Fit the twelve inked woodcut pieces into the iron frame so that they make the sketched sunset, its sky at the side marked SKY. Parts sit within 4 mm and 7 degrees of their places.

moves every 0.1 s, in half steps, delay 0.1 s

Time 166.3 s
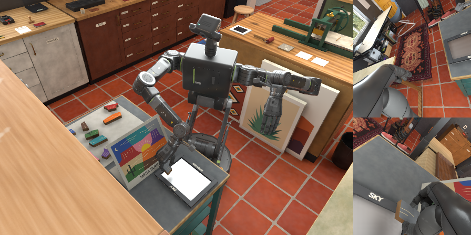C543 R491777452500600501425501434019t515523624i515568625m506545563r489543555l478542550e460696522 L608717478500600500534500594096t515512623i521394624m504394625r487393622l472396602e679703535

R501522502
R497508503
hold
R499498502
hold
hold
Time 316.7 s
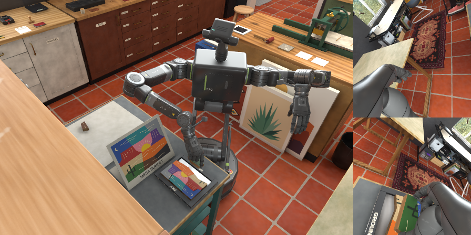C543 R531766454499600501551501414052t515503624i516595627m506545563r490543556l478542551e453692510 L641717479500600500514500599096t515512623i521394624m504394625r487393622l472396602e698702550

R547580475498480499500
R530558482498486499500t502513500i500486501
R515538489498492499500
R505516494
hold
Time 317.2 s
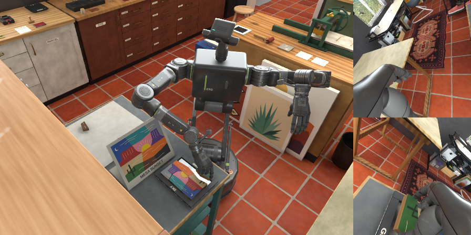C543 R540780450500600500561500420052t516503624i515594626m506545563r490543556l478542551e461700503 L641717479500600500514500599096t515512623i521394624m504394625r487393622l472396602e698702550

R498498501500500500500
hold
R498498501
hold
Rt499514500
hold
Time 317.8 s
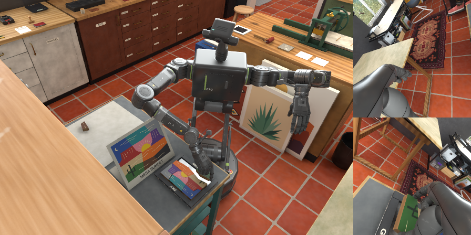C543 R540780450500600500561500420052t516503624i515594626m506545563r490543556l478542551e461700503 L641717479500600500514500599096t515512623i521394624m504394625r487393622l472396602e698702550

R495496504
hold
R497498503
hold
R499498502
R499498502
R499504502
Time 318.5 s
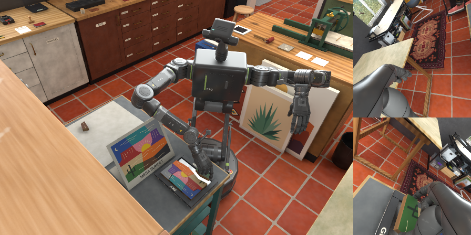C543 R539780450500600500561500420052t515503624i515594626m506545563r490543556l478542551e460700503 L641717479500600500514500599096t515512623i521394624m504394625r487393622l472396602e698702550

R499514502500498500500
R499522502
R499524502
R496520499
R493510496
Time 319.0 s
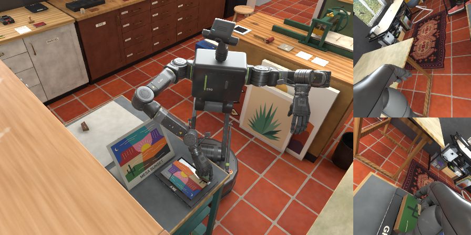C543 R539785451500600500561500421052t515503624i515594626m506545563r490543556l478542551e460703503 L641717479500600500514500599096t515512623i521394624m504394625r487393622l472396602e698702550

R492504494
R495502497
R498506501
R499512502
R501512502
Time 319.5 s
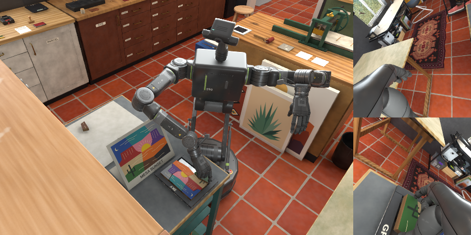C543 R538787450500600500561500421052t515503624i515594626m506545563r490543556l478542551e461705503 L641717479500600500514500599096t515512623i521394624m504394625r487393622l472396602e698702550

R502510499
R503504497
R502502499e508498493
R500500500
hold
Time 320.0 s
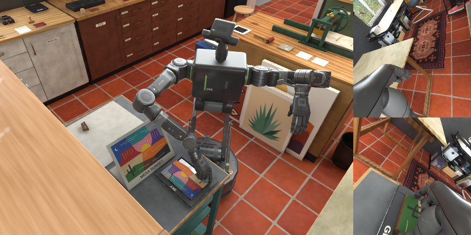C543 R539789449500600500561500421052t515502624i515594626m506545563r490543556l478542551e462706502 L641717479500600500514500599096t515512623i521394624m504394625r487393622l472396602e698702549

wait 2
Rt500509500i500491501
Rt500502500i500498500
R501500502t500499500i500501500
Rt500499500i500501500
Rt500498500i500502500
R498498501t500498500i500502500
Rt500492500i500506499m500499503r500499502l500499502
Rt500492500i500506499m500499507r500496503l500499504
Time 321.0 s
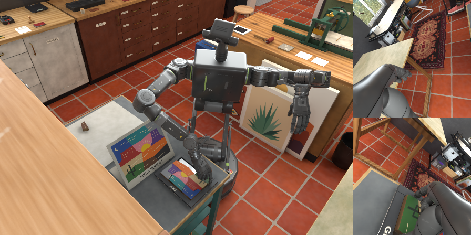C543 R539789449500600500561500421060t515497624i515599626m506545563r490543556l478541552e462706502 L641717479500600500514500599096t515512623i521394624m504394625r487393622l472396602e698702549

Ri500503499m500498507r500499505l500499503
Rm500499507r500499503l501499505
Rm500500505r500501505
Rr500499505l501499504
R499492502m500501502r500499505l500500502
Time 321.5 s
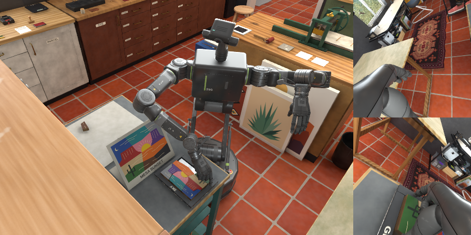C543 R539789449500600500561500421067t515491624i515602625m506543573r490541563l479540558e462706502 L641717479500600500514500599096t515512623i521394624m504394625r487393622l472396602e698702549

R499476502r500500502l500500501
R495454504r500500501
R485430507500496500500
R471410515500494500500e470430526
R452396527500490500500
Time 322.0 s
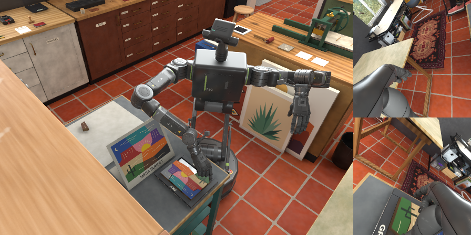C543 R535773451500600500564500423067t515491624i515602625m506544574r490540566l478539559e458696505 L641717479500600500514500599096t515512623i521394624m504394625r487393622l472396602e698702549

R436390538500486500500
R427390543500484500500
R422394545502484499500
R416402548502484499500
R413408551502484499500
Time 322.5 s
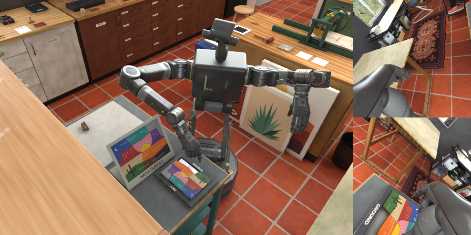C543 R518749461500600499572499431067t515491624i515602625m506544574r490540566l478539559e441684525 L641717479500600500514500599096t515512623i521394624m504394625r487393622l472396602e698702550

R406414554502484499500e443502601
R400422555502484501500e451506601
R397432559501484502500e457516601
R393440560502482501500e466524594
R389448561502484499500
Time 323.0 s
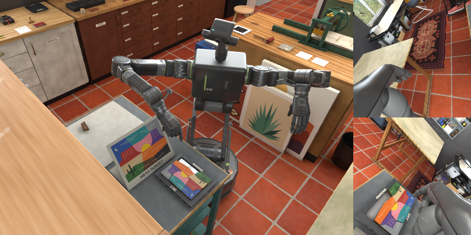C543 R493730475500600499581499442067t515491624i515602625m506544574r490540566l478539559e428687551 L641717479500600500514500599096t515512623i521394624m504394625r487393622l472396602e698702550

R383458563502484499500
R384468565502484501500
R380476566502486501500
R380486566502486501500
R380496566502486501500
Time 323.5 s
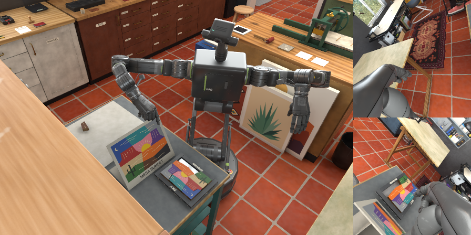C543 R462722491501600499588499453067t515491624i515602625m506544574r490540566l478539559e424697572 L641717479500600500514500599096t515512623i521394624m504394625r487393622l472396602e698702549

R380504566502486501500
R380514566502486501500
R382528565502484501500
R389544561502484501500
R398566556502482501500
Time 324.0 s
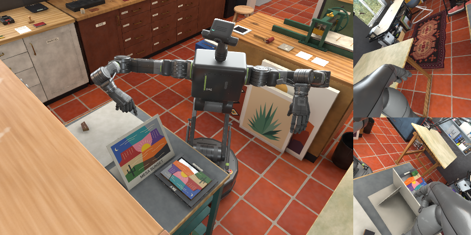C543 R433727508501600499594499465067t515491624i515602625m506544574r490540566l478539559e425704583 L640717479500600500514500599096t515512623i521394624m504394625r487393622l472396602e698702549

R414590547502480501500
R439612533502480501500
R465626517503482503500e500510500 Le502500499
R492630502501484504500
R512626490501486502500
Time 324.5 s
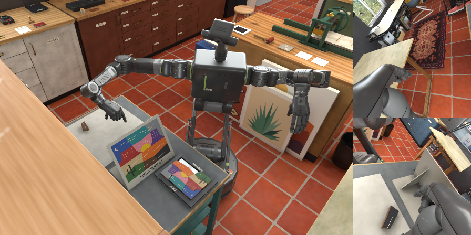C543 R419756515500600500598500481067t515491624i515602625m506544574r490540566l478539559e425706585 L640717479500600500514500599096t515512623i521394624m504394625r487393622l472396602e698702549

R523614487500488500500
R527598486500490500500
R523572487
R516546491498496501500
R509522495
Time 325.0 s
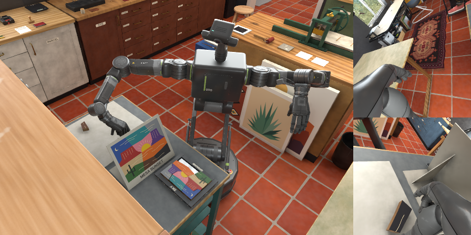C543 R425779512500600500599500489067t515491624i515602625m506544574r490540566l478539559e424705578 L640717479500600500514500599096t515512623i521394624m504394625r487393622l472396602e698702549

hold
hold
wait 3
R501498498
R503498495
hold
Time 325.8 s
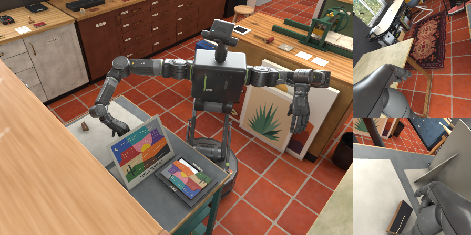C543 R425780512500600499599500489067t515491624i515602625m506544574r490540566l478539559e424705577 L640717479500600500514500599096t515512623i521394624m504394625r487393622l472396602e698702549

hold
hold
R500514500
R500528500
R500536500
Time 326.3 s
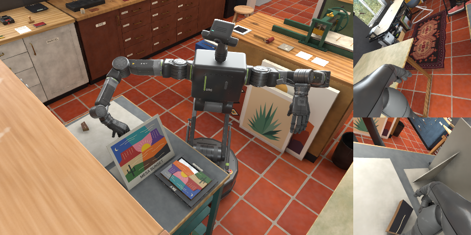C543 R425783511500600500599500490067t515491624i515602625m506544574r490540566l478539559e424705576 L640717479500600500514500599096t515512623i521394624m504394625r487393622l472396602e698702549

R502534499
R502528499
R500518500
hold
hold
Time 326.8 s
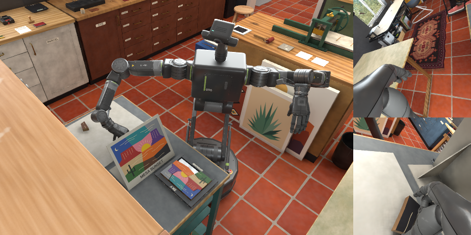C543 R425789512500600500599500489067t515491624i515602625m506544574r490540566l478539559e424705573 L640717479500600500514500599096t515512623i521394624m504394625r487393622l472396602e698702549

R501498498
hold
Rt500504500i500495500
Rt500509500i500490500
Rt500512500i500487500
Rt500512500i500487500
Rt500506500i500494500
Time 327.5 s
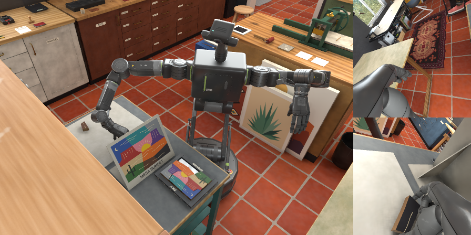C543 R425789511500600500599500489049t515503624i515589625m506544574r490540566l478539559e424705573 L640717479500600500514500599096t515512623i521394624m504394625r487393622l472396602e698702549

hold
Rt500508501i501492501m500500499r500500499l500500499
Rt500514500i501486500m500500497r500500497l501500497
Rt500517500i501484500
Rt501516500m500500497r500500497
Rm500500497r500500497l500500498
Rm500500497l500500498
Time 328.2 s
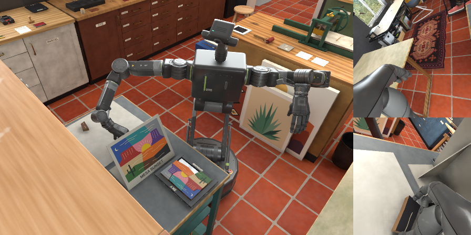C543 R425789511500600500599500489047t515504624i515588625m506544570r490540562l479540556e424705573 L640717479500600500514500599096t515512623i521394624m504394625r487393622l472396602e698702549

Rm500500497r500500497l500501498
hold
Rm500500497r500501497l500501498
hold
R502496499
R502480499m500501497r499501499l500501498
